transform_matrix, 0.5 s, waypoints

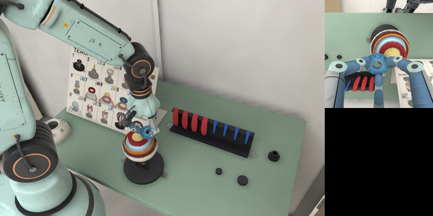R 233 -178 1017, 0 -1 -100, 50 87 -1, 38, tips 0 -28 146, 22 12 146, -25 14 147. Base. Camera -224 -506 1646, 62 36 -70, 45 -89 -6
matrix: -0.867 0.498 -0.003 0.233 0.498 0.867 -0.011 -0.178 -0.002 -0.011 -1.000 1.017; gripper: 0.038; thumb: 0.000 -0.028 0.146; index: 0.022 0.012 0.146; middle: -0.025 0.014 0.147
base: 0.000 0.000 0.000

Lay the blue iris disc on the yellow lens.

matrix: -0.867 0.499 0.002 0.224 0.499 0.867 -0.003 -0.143 -0.003 -0.002 -1.000 1.009; gripper: 0.023; thumb: 0.000 -0.020 0.143; index: 0.012 0.007 0.142; middle: -0.014 0.008 0.143
